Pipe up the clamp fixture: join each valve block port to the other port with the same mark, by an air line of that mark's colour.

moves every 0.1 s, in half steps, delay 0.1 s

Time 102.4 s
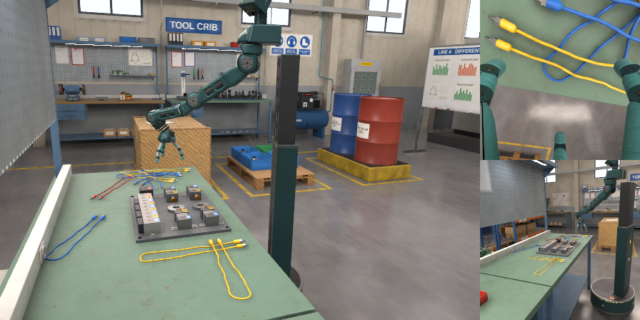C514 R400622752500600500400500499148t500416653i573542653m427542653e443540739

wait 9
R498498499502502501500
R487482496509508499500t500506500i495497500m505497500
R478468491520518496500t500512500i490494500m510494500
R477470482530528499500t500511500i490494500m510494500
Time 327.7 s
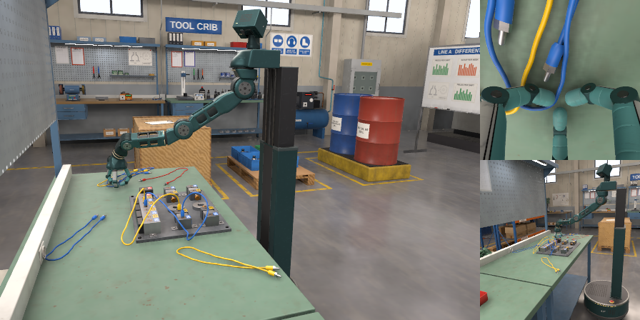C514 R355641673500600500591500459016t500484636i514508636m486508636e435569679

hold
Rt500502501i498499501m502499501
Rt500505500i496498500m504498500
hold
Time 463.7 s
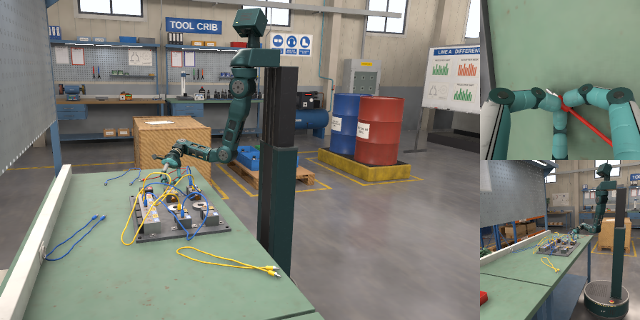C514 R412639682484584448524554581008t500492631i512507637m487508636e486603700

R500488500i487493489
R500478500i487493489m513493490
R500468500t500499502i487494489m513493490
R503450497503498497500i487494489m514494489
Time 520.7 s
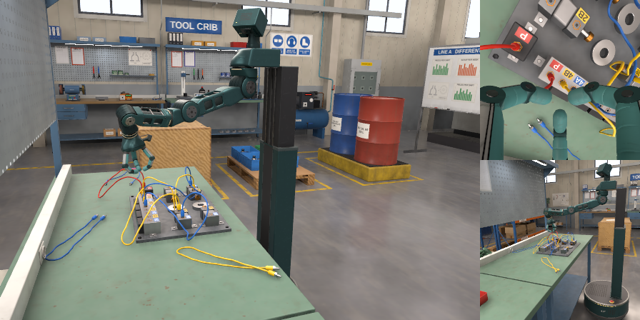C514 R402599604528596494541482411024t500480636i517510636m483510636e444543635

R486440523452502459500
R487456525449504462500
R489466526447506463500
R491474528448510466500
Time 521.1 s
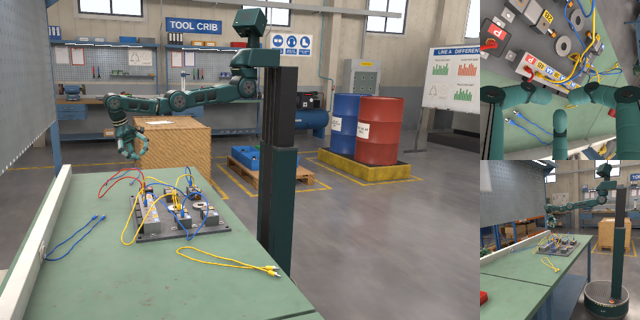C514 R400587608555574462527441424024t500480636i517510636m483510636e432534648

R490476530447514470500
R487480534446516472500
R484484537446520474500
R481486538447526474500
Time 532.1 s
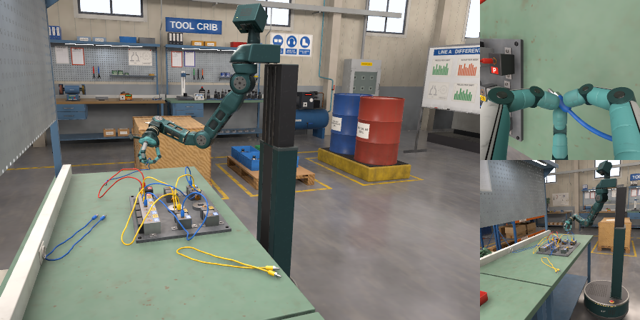C514 R389611679493588453514547587009t500490634i512507636m487507636e457584705

R500466500i486496490m514496489e503462499
R500476500i486496490m514496489e504464499
Ri487496490m514496489e504480499
Ri486496490m514496489
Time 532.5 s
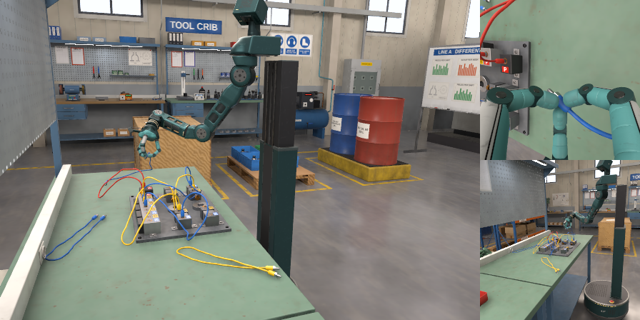C514 R389604679493588453514547587010t500489634i512507636m487507636e457576704

Ri486496490m514496489
Rt500500501i486496490m514496489
R500496500i486497490m514496489
R505498497502500501500i486497490m514496489
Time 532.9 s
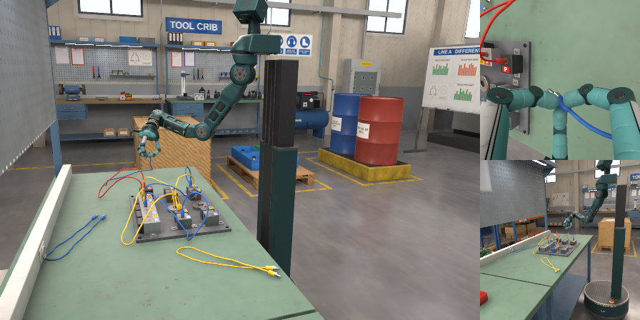C514 R389604679493588453514547587010t500489634i512507636m487507636e458575704

R525500489511500497500i486497490m514496489
R550504476521500492500i486497489m514496488
R575506464533502490500i486497489m514496488
R589508454542502488500i486497490m514496489
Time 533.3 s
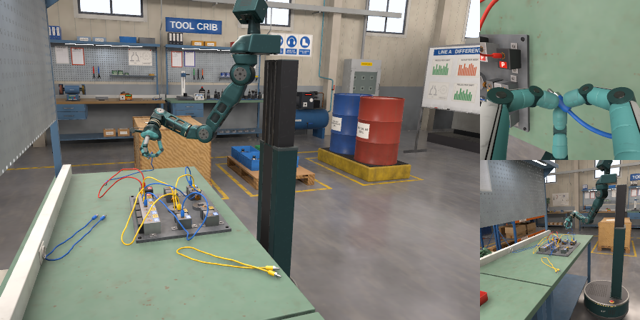C514 R394604677495592461515539591010t500489634i512507636m487507636e461578701

R590506443544502487500i487497490m514496489
R585506435544502487500i487497490m514496489
R572504423546504488500i487497490m515496489
R557502411546504490500i486497490m515496489
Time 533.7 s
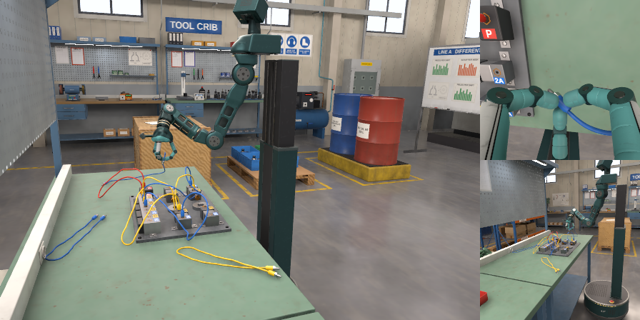C514 R414606666503600493518506598010t500489634i512507636m487508636e472584690

R539502401543504491500i486497490m515496489
R522506394542504493500i486497490m515496489
R512522401544504494500i486497490m515496489
R504540417542502493500i486497490m515496489
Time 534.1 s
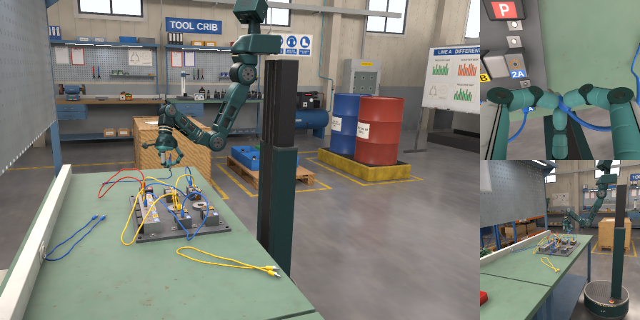C514 R424607646509596527521472594010t500489634i512507636m487508636e472581674

R501550446535502495500i486497490m515496489
R498548474524502497500i486497490m515496489
R498530493511500499500i486497490m515496489
Rt500499502i486497490m515496489
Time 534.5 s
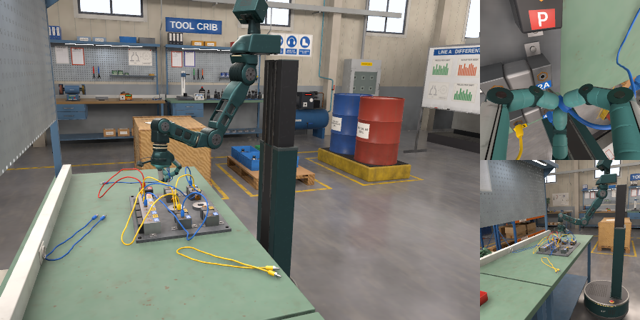C514 R425617634514584552521446582010t500489634i512507636m487508636e468575661

R499500502499500502500i486497490m515496489
Ri486497490m515496488
Ri486497490m515496488
R500502500t500501500i486497490m515496489
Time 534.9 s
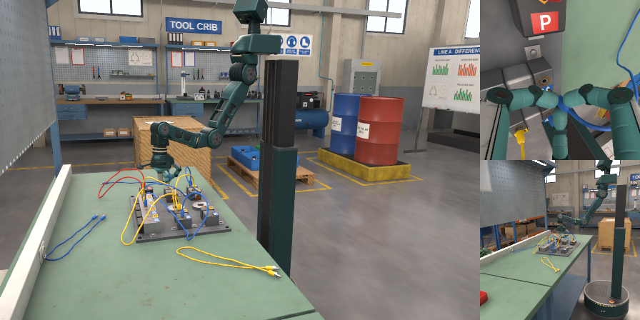C514 R425618634513584553521445581011t500488635i512507636m487508636e469575660

R500512500501500504500i486497490m515496489
R499520502501500509500i486497490m515496489
R501520503i486497491m515496489
R502516501i486497491m515496489
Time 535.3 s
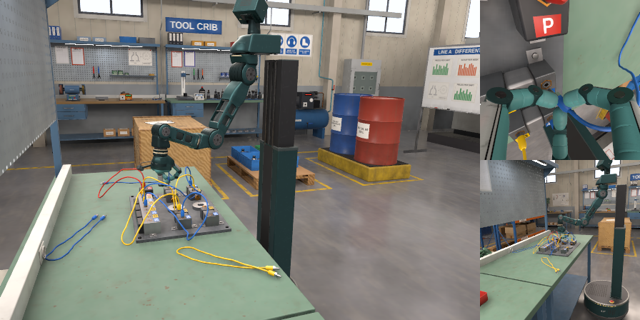C514 R425620634511584553523446581011t500488636i512507636m487508636e470576661

R501512498i486497491m515496489
R499508497i486497490m515496489
Ri486497490m515496489
Ri487498491m515496489
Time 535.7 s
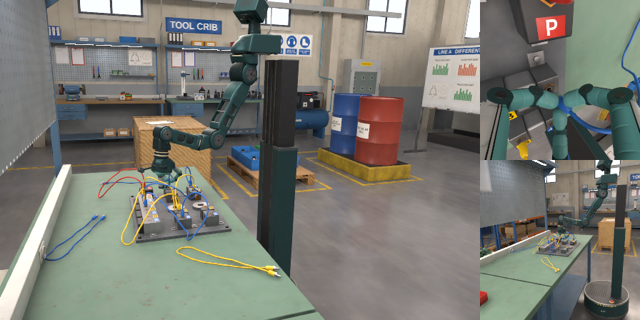C514 R425622634510584553524446581010t500489635i512507636m487507635e471577661

Ri487498491m515496489
Ri487498491m515496489
Ri487498491m514496489
Ri487498491m514496489
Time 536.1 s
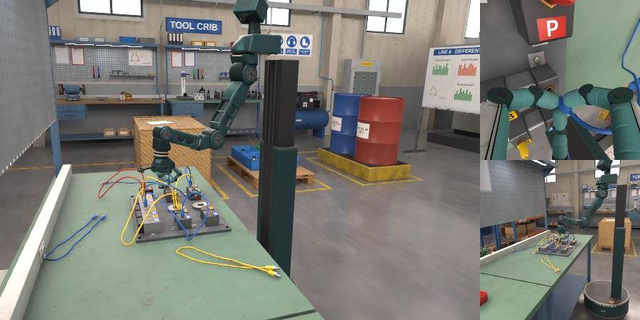C514 R425622634510584553524446581010t500489634i512507635m487507635e471577661

Ri487498492m515496490
Ri487498492m515496490
Ri487498492m515496490
Ri487498492m515496490
Ri487498492m515496490
Ri487498492m515496490
Ri487498492m515496490
Ri487498492m515497490
Ri487498492m515497490
Ri487498492m515496490
Ri487498492m515496490
Ri487498492m515497490
Ri487498492m515497490
Ri487498492m515497490
Ri487498492m515497490
Ri487498492m515497490
Ri487498492m515497490
Ri487498492m515497490
Ri487499492m515497489
Ri487499492m515497489
Ri487499492m515497489
Ri487499492m515497490
Ri487499492m515497490
Ri487499492m515497489
Ri487499492m515497489
Ri487499492m515497490
Ri487499492m515497490
Ri487499492m515497490
Ri487499492m515497489
Ri487499492m515497489
Ri487499492m515497490
Ri487499492m515497490
Ri487499492m515497490
Ri487499493m515497490
Rt500501500i487499493m515497490
Ri487499493m515497490
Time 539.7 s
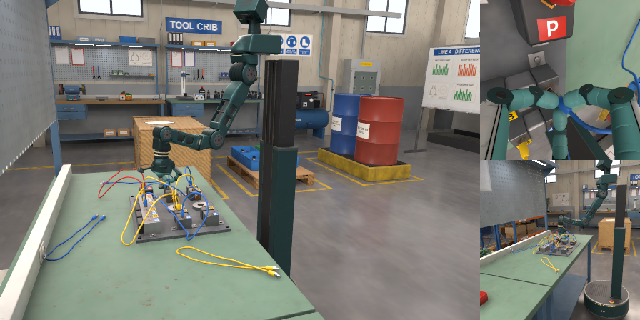C514 R425622634510584553524446581010t500489634i512507635m487507635e471577661

Ri487499493m515497490
R500506500i487499493m515497490
Ri487499493m515497490
Ri487499492m515497490
Ri487499493m515497490
Ri487499493m515497490
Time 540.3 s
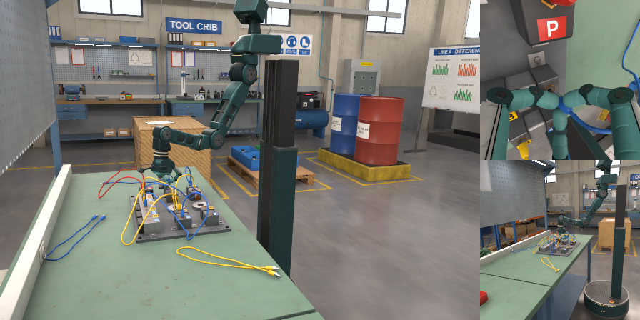C514 R425622634510584553524446581010t500489634i512507635m487507635e471577661

Ri487499493m515497490
Ri487499493m515497490
Ri487499493m515497490
Ri487499493m515497490
Ri487499493m515497490
Ri487499493m515497490
Ri487499493m515497490
Ri487499493m515497490
Ri487499493m515497490
Ri487499493m515497490
Ri487499493m515497490
Ri487499493m515497490
Ri487499493m515497490
Ri487499493m515497490
Ri487499493m515497490
Ri487499493m515497490
Ri487499493m515497490
Ri487499493m515497490
Ri487499493m515497490
Ri487499493m515497490
Ri487499493m515497490
Ri487499493m515497490
Ri487499493m515497490
Ri487499493m515497490
Ri487499493m515497490
Ri487499493m515497490
Ri487499493m515497490
Ri487499493m515497490
Ri487499493m515497490
Ri487499493m515497490
Ri487499493m515497490
Ri487499493m515497490
Ri487499493m515497490
Ri487499493m515497490
Ri487499493m515497490
Ri487499493m515497490
Ri487499493m515497490
Ri487499493m515497490
Ri487499493m515497490
Ri487499493m515497490
Ri487499493m515497490
Ri487499493m515497490
Ri487499493m515497490
Ri487499493m515497490
Ri487499493m515497490
Ri487499493m515497490
Ri487499493m515497490
Rt500501500i487499493m515497490
Ri487499493m515497490
Ri487499493m515497490
Ri487499493m515497490
Ri487499493m515497490
Ri487499493m515497490
Ri487499493m515497490
R500504500i487499493m515497490
R499502497i487499493m515497490
R497502497i487499493m515497490
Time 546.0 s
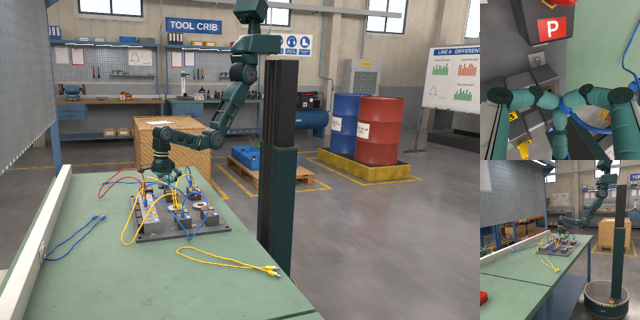C514 R424622634510584553524446581010t500489634i512507635m487507635e471577661

R497506497i488499493m514498490
R498506499t500501499i487499493m516497489
R502504501i487498492m516497489
Ri486498492m515497490
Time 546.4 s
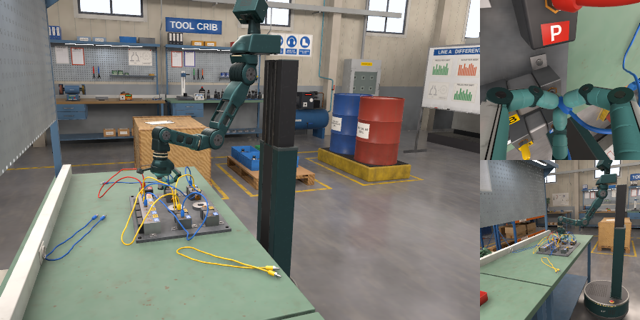C514 R424623633510584554524446581010t500489634i512507635m487507635e470576661

R500502500i487499493m515497490
Ri487499493m515497490
Ri487499493m515497490
Ri487499493m515497490
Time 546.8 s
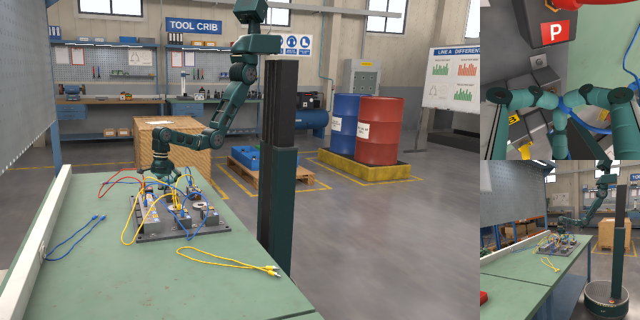C514 R424623633510584553524446581010t500489634i512507635m487507635e470576661

R500502500498500499500i487499493m515497490
R501504498494500500500i487499493m515497490
R501504496489500501500i487499493m515497490
R499504496487498502500i487499493m515497490
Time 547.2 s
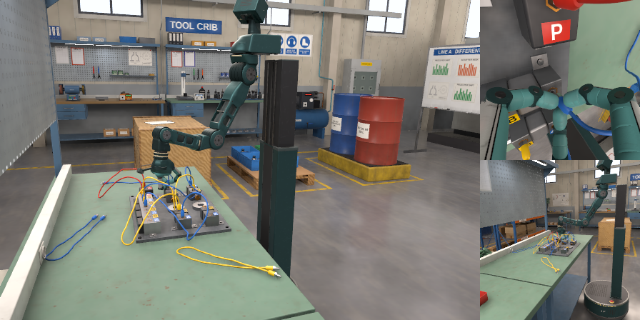C514 R424623633510586551524448582010t500489634i512507635m487507635e471577662

R498504493484498503500t500504497i489494492m510494493
R499506491484500505500
R498506493487500502500
hold
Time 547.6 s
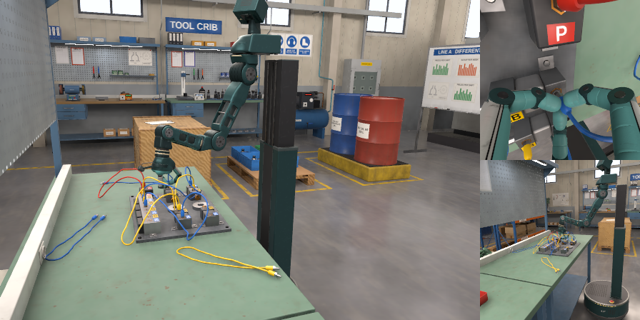C514 R424624632507591541524458588008t500492631i512507635m487507635e473579665

Rm511494492
Rt500500501
R499500497
hold
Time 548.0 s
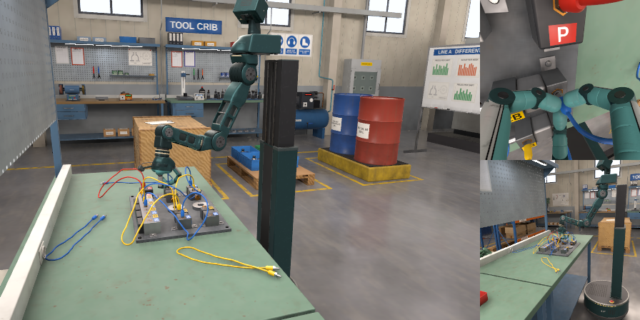C514 R424624632508591540524460588008t500492631i512507636m487507635e473579666

hold
Rt500500499
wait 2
R500502500
R500504500501502498500
hold
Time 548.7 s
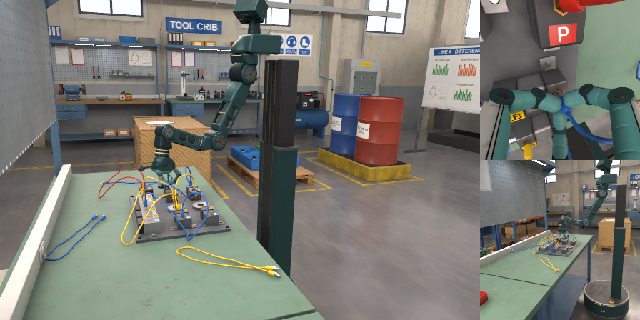C514 R424624632508591540524460588008t500492631i512507636m487507635e473579666

R499504497
hold
hold
R498500499
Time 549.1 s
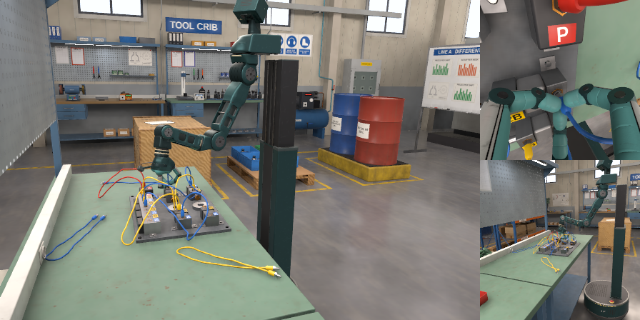C514 R424624632509591540524459588008t500492631i512507635m487507635e472579665

hold
hold
hold
hold
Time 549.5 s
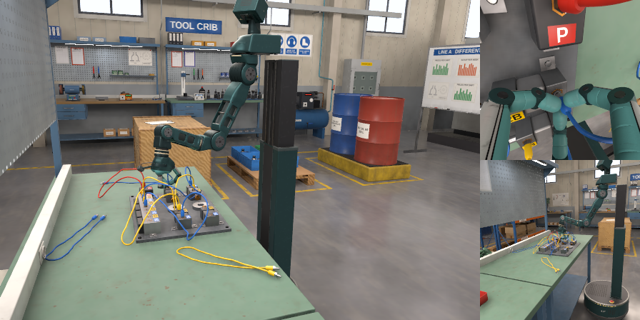C514 R424624632509591540524459588008t500492631i512507636m487507635e472579666

R501502498
R501504498
hold
hold
R498500499
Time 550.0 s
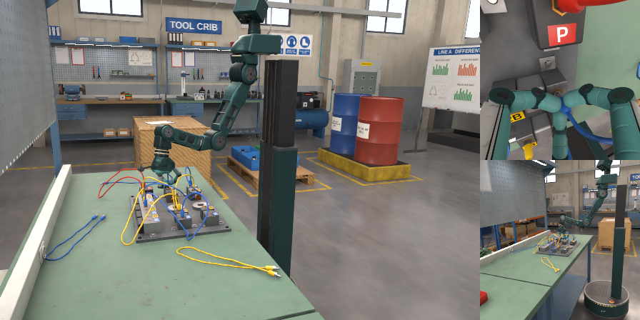C514 R424624632509591540524459588008t500492631i512507636m487507635e472579666

hold
hold
hold
R500500500
hold
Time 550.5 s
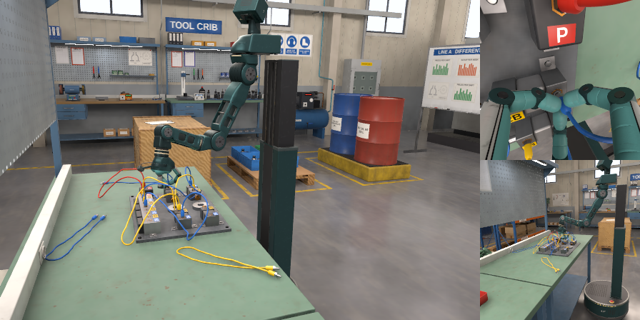C514 R424624632509591540524459588008t500492631i512507636m487507635e472579666

hold
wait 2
Rt500498502i493496495m508496495
R500500500496500501500t500494504i498499499m502499499
R500500500484500505500t500492505i502501501m499501501
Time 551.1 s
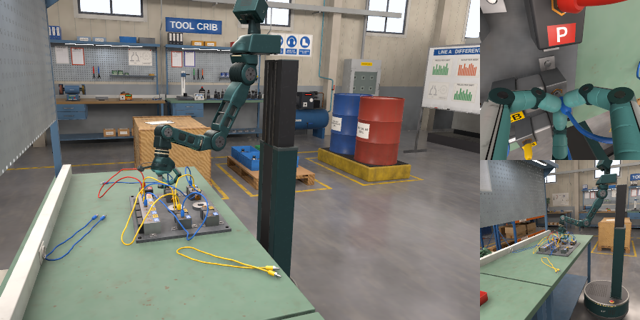C514 R424624632509591540524459588008t500492631i512507636m487507635e472579666

R501500503470500507500
R504500506466498508500i502501501
R506500508464498507500
R504500508464500507500
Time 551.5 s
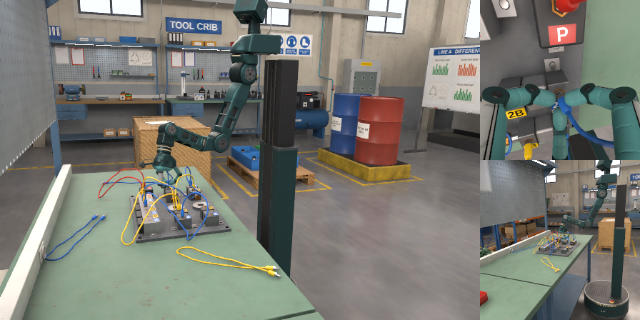C514 R424624632505597522525477594015t500484636i514508637m486508636e477583673

R502500507468500508500
R501500504482500504500
R500500500
R501500498500500500500
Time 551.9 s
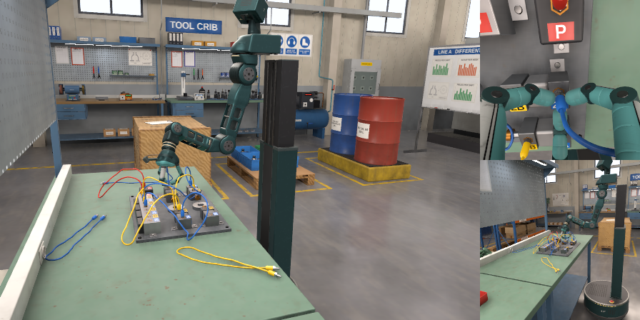C514 R424624633500600500525500597016t500484636i514508637m486508636e483586680

hold
R500500500
Rt500503500i497498499m503498500
Rt500505500i495497499m504498500
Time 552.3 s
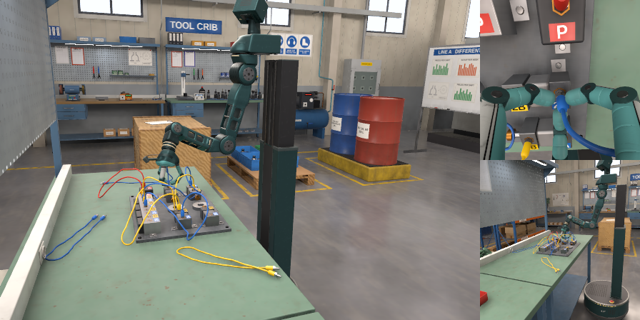C514 R424624632500600500525500597016t500484636i514508637m486508636e484586680

Rt500505500i495497500m504498500
Rt500504500i501500500m501500500
Rt500503497i494496495m506496495
Rt500510491i484491486m516491486
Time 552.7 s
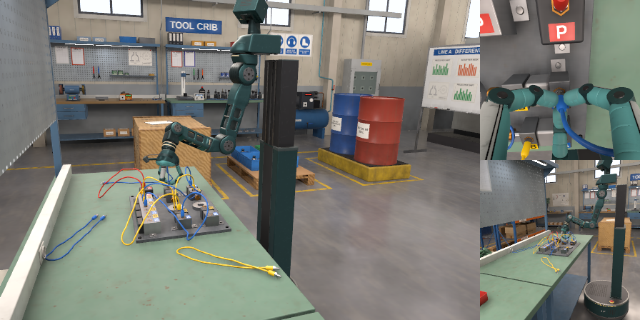C514 R424624632500600500525500597010t500489637i513507637m488507637e483586680

Rt500515487i477487479m522488479
Rt500512490i482490484m517490485
Rt500512491i482490485
hold
R499500502
R501506503
